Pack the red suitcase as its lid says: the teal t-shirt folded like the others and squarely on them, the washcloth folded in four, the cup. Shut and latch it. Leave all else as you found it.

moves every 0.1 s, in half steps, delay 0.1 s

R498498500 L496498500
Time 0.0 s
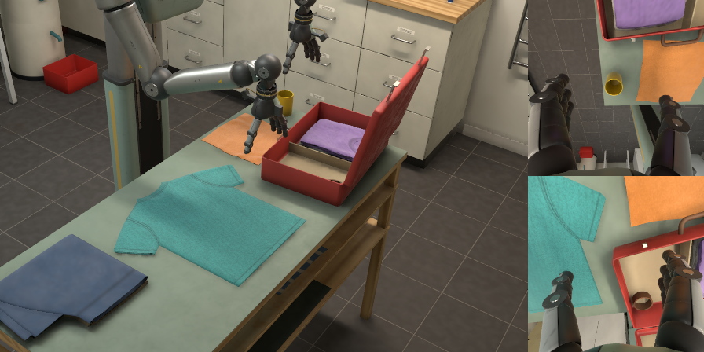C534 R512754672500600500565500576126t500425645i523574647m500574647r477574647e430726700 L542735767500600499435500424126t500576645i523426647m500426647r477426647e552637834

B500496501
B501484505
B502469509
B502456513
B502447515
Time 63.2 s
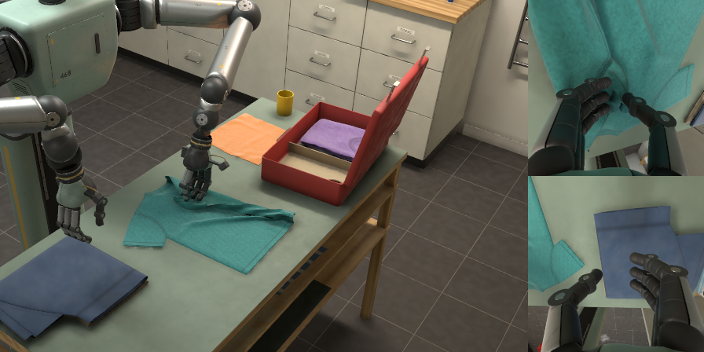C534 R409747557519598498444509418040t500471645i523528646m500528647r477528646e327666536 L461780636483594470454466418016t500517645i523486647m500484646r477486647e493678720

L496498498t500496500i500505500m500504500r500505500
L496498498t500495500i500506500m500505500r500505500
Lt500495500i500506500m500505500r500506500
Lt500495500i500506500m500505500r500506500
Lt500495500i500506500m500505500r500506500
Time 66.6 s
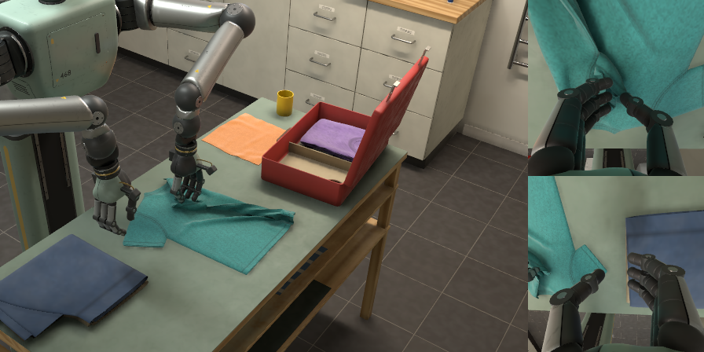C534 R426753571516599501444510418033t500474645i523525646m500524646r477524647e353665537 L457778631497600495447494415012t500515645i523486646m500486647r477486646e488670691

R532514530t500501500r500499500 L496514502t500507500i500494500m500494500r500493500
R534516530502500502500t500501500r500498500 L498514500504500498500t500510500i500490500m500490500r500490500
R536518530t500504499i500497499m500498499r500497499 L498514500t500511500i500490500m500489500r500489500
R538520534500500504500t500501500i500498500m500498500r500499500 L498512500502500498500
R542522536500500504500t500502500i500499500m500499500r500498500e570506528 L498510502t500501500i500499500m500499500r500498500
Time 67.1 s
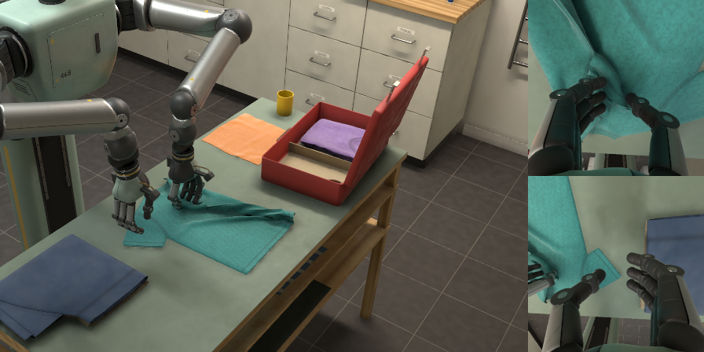C534 R437759580514599503444510418029t500477644i523523646m500523646r477522646e370668541 L456782630499600499446499416034t500526645i523475646m500475647r477475646e486673685

R546526540502500506500t500499501 L498504502500500498500t500499500i500501500m500501500r500499501
R546532540502500506500m500501500r500499500 Lt500498500
R546534540500500506500t500503500i500498500m500499500r500498500 L500500502i500499500
R546534538498500506500t500501500i500499500 Lt500496499i500501500m500502500r500502500
R542534536498500506500i500501500m500501500r500499500 Lt500498500m500501500
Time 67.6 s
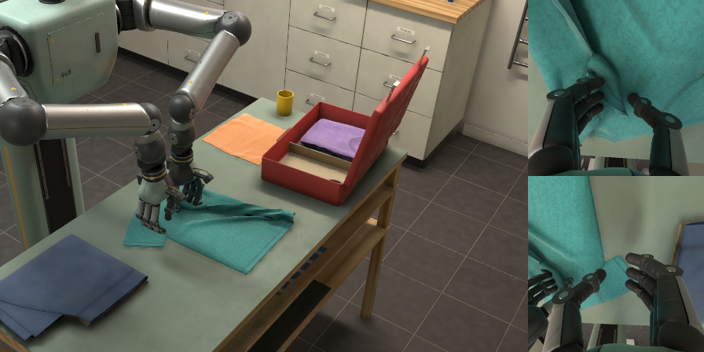C534 R448766589508600504444508418028t500477645i523522646m500522646r477521647e385671548 L456783630500600500446500416035t500527645i523475646m500474647r477473647e486673685

R536532532500500506500t500504499i500499500m500499500r500498499 L500498504t500495500i500504500m500504500r500505500
R528530526500500504500t500501500i500499500r500499500 Lt500495500i500504500m500505500r500505500
R522528520498500502500i500501500m500501500r500500501 Lt500495500i500504500r500505500
R512524512498500502500t500503499i500499500m500499500r500498500 Lt500495500i500504500m500505500r500506500
R506522508498500502500t500500501r500501500 Lt500495500i500504500m500505500r500505500
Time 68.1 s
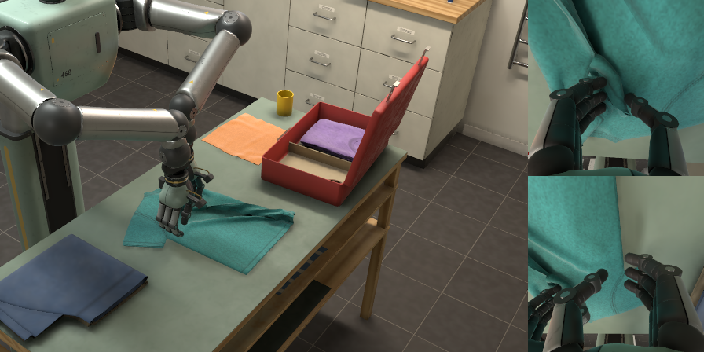C534 R458775596503600503444504418025t500479645i523521646m500522646r477519647e398676559 L456783631500600500446500416024t500521645i523479646m500479647r477479647e486673685

R502520506t500500501i500501500m500501500r500500499 L498500502t500495500i500504500m500505500r500506500
R500518504498500500500t500503499i500499500m500499500r500499499 Lt500495500i500504500m500505500r500506500
R500516502498500500500t500499500i500498500m500498500r500501500 Lt500495500i500504500m500505500r500506500
R500514502t500499500r500501501 Lt500495500i500504500m500505500r500506500
R498512502498500502500 Lt500495500i500504500m500505500r500506499
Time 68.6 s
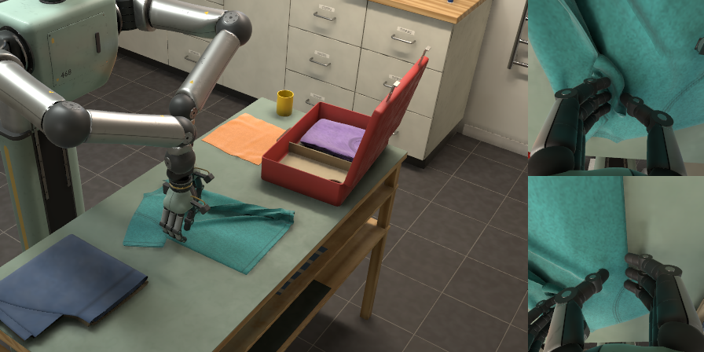C534 R459781598501600502444502418022t500481644i523521646m500521646r477518646e401680562 L456783631500600500446500416011t500514645i523484646m500486647r477486647e486673685

R498512502 Lt500495500i500505500m500505500r500506499
R498510502498500500500 Lt500495500i500505500m500506500r500506500
R498508500 Lt500495500i500505500m500506500r500505500
R498508500498500500500 Lt500494500i500505500m500507499r500506500
R498506502 Lt500498499i500505500m500508499r500507499
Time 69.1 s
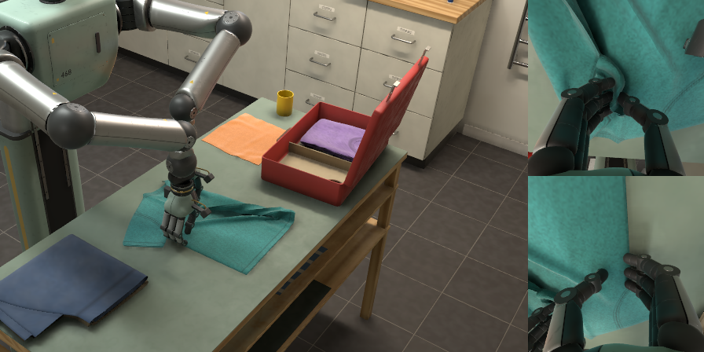C534 R459784598500600500444500417022t500479645i523519646m500519646r477520647e402681563 L456783631500600500446500416002t500510646i523490647m500490648r477493647e486673685

R498504502 L500500502i500505500m500504498
Li500505500
Ri500500501 Li500506500
Rr500499500 Lt500494498i500501499m500506498
Lt500491496i500501498m500508497r500503498
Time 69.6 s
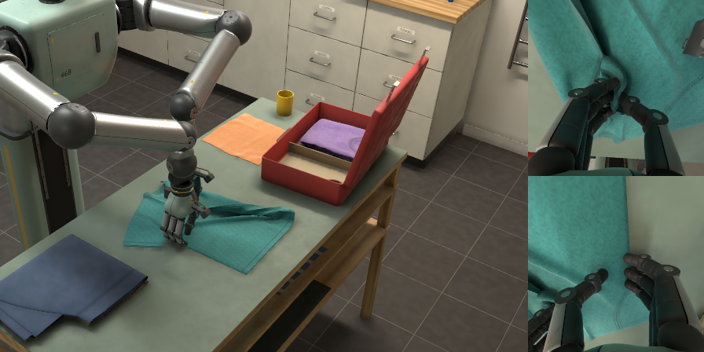C534 R459785598500600500444500417022t500479645i523519646m500519646r477519647e403682564 L456783631500600500446500416002t500511646i523497647m500491648r477498647e486673685

Lt500488495i500502498m500509497r500505498
hold
hold
hold
hold
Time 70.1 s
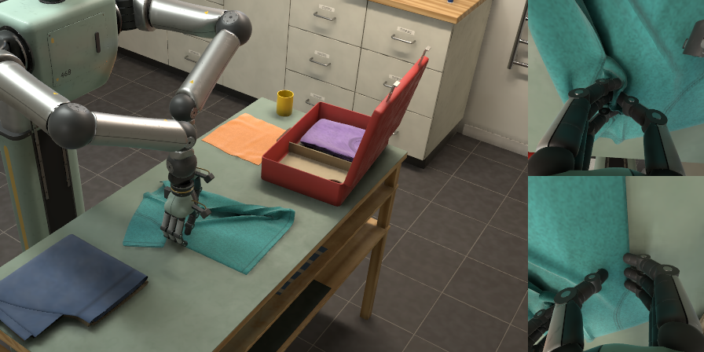C534 R459785598500600499444500417022t500479645i523519647m500519646r477519647e403682564 L456783631500600500446500416001t500509645i523498645m500490648r477501645e486673685

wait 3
L500492502
L500484504
L502480506498502502500
Rt500499501 L504478510m500510496
L506474512496502502500
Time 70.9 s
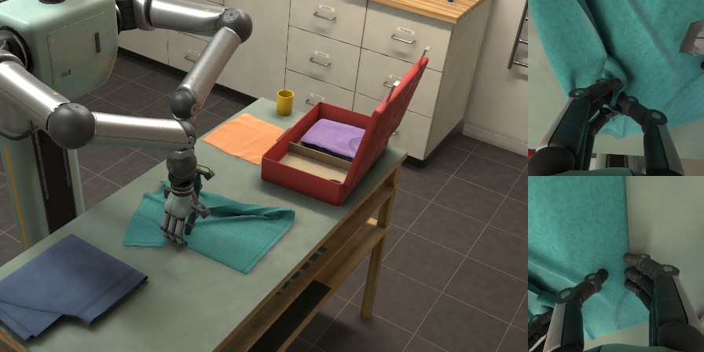C534 R459785598500600499444500417022t500479645i523519647m500519646r477519647e403682564 L457781632500600499446499416000t500508645i523499645m500490648r477502645e487671687

L506474514496502502500
R498504500 L508474518496502504500
L510474520496502504500
L514476522494504504500
Rr500500499 L514478528494506504500
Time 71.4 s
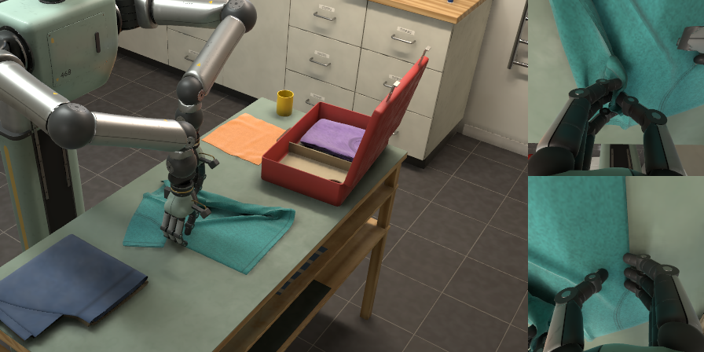C534 R459785598500600500444500417022t500479645i523519647m500519646r477519647e403682564 L459773636497600495444494417000t500508645i523499645m500490648r477503645e490667699

R496504498 L518480536494506504500
L522480542492508504500
R496504498r500501500 L526482546492510506500
R496504498i500501500r500501501 L528484548492510506500
R494504496 L526492548492510504500
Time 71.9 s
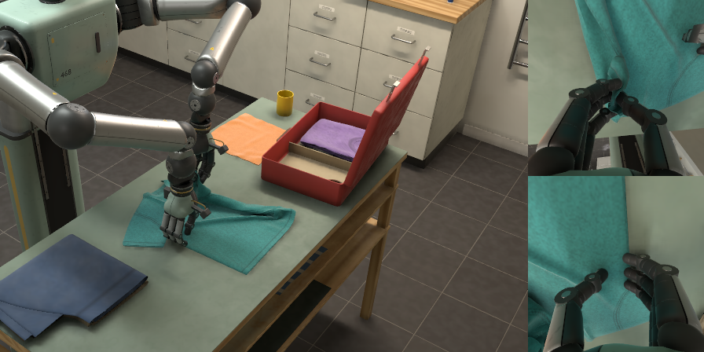C534 R459785598500600500444500417022t500479645i523519647m500519646r477519646e402682563 L465769646492599489439487422000t500508645i523499645m500490648r477503645e492665715

R494504494 L526498546492510502500e494500572
R494504492 L526506544492510502500e492502566
R492504490 L524512544494512502500
R492504490t500500499 L524518542494512502500
R490504490t500501499i500502500 L524522542494510502500
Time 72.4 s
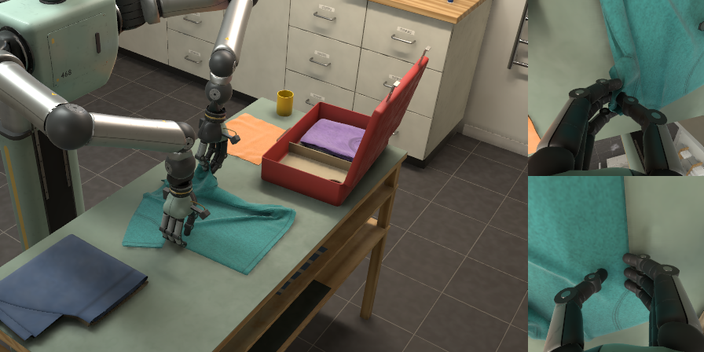C534 R458785597501600500444500417023t500478645i523519646m500519646r477519646e401682562 L473770659488598482431479431000t500508645i523499645m500490648r477503645e490666739

R490504490 L522522538496510500500
R490504488i500502501 L518520532498510498500
R490504488m500500501 L516520528500508498500
R490502488 L514520524502508500500
R492504488 L512520522502508500500m500511496
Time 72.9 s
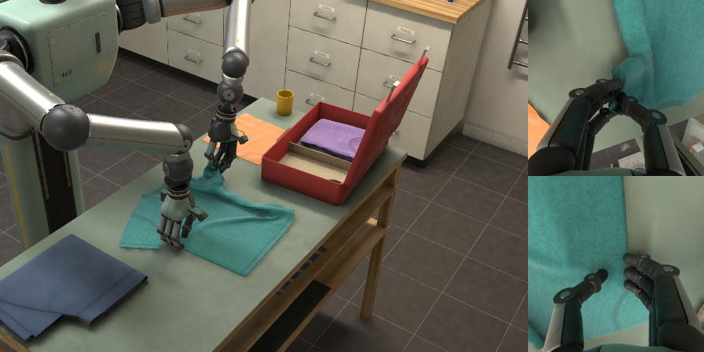C534 R457785594500600500444500417022t500479645i523518646m500519646r477518646e400681560 L479776669486597481425477437000t500508645i523499645m500490648r477503645e488670747

R492504488i500502501 L510520518504508498500e500522502
R492504490 L508520516506508498500
R492504490m500502501r500502501 L508516514506506498500
R492504492t500501501i500503502 L506514510506506498500
R492504492 L504512508506504498500
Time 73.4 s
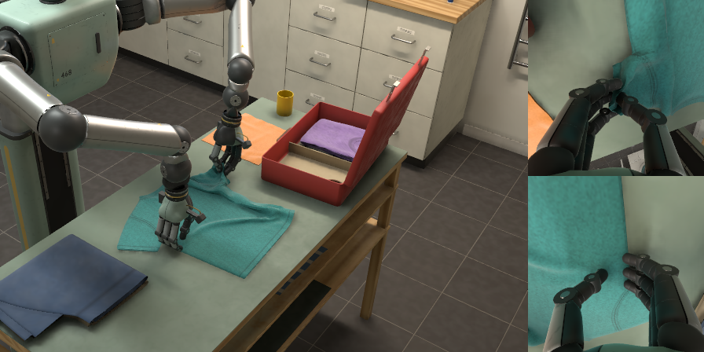C534 R456785592500600500444500417021t500479645i523518646m500518646r477519646e398681559 L482781674486598486421480442000t500508645i523499645m500490649r477503645e489673747

Rm500502501 L500506504
Rt500501500i500504501
hold
Rm500502500
hold
Ri500504500
Rm500502500 L496498498
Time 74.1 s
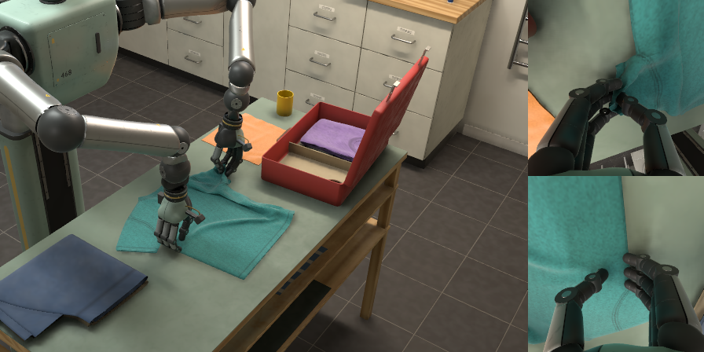C534 R456785592500600500444500417022t500480645i523519647m500519647r477519647e398681559 L483783675486598488420482443000t500508645i523499645m500490649r477503645e489673746

L496498496
L496498496500502500500
Rm500501500
Ri500501501
hold
Rt500500499i500500501m500500501r500502500 L500498502
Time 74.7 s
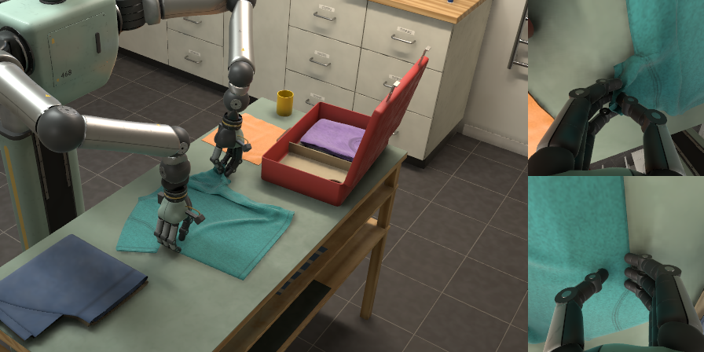C534 R456785592500600500444500417023t500480645i523521647m500520646r477519647e398681559 L482783674486598489420482443000t500508645i523499645m500490649r477503645e489673745

L502498506502500498500
Rm500499500 L502500508504502496500
L502500510504504494500
L504498512504504494500
L504498512504502494500
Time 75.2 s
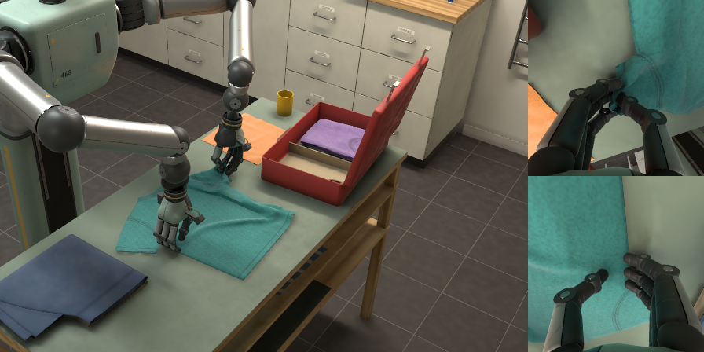C534 R455785591500600499443500418022t500480644i523519647m500519647r477520646e398681559 L483783676489599491418486444000t500508645i523499645m500490649r477503645e489673745

Rt500500501i500501501 L504500512506502494500
Rr500500501 L504500512506504492500
L504500508504504492500
Rt500499500 L502502506504504492500
Rt500499500 L502504506506502492500e504508488
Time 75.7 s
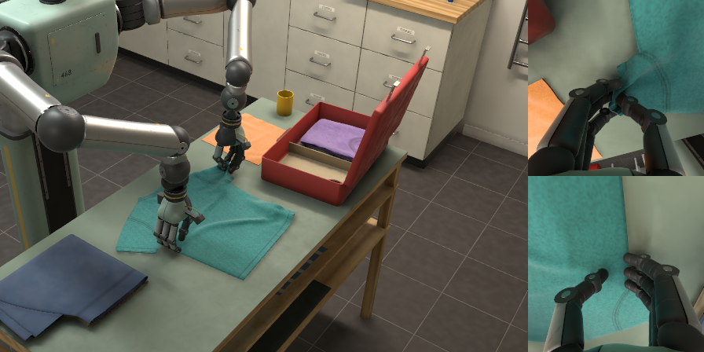C534 R455785591500600499444499417022t500480645i523519647m500519647r477519647e398681559 L485784680495600496416493446000t500508645i523499645m500490649r477503645e489672745

L500506506506502494500e504518492
R496504500i500501500r500501500 L500506504504502496500
L500506502502502496500
L500504502502502496500t500492496i500499500m500510496r500499500
L502502504t500498498i500495501m500505497r500494501
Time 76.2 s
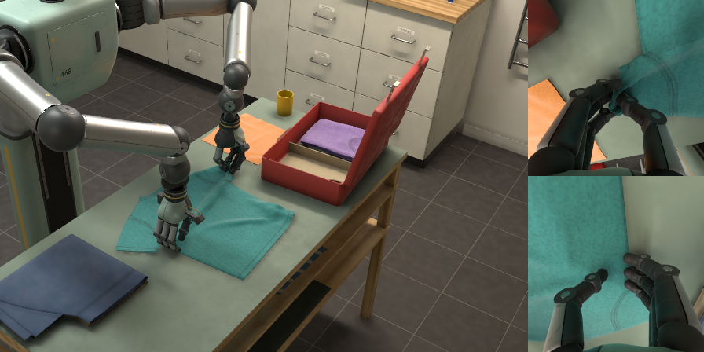C534 R455785591500600499444499417022t500479645i523519647m500519647r477519647e398681559 L486785681499600499415499448000t500508645i523499645m500490649r477503645e490675744

L506502506t500500499i500494501m500503498r500491501
L508502508t500505500i500490501m500499498r500487501
L508502508t500502501i500495501m500502499r500493501
L508500506t500505501i500494501m500498499r500493501
Rt500500501 L508500506
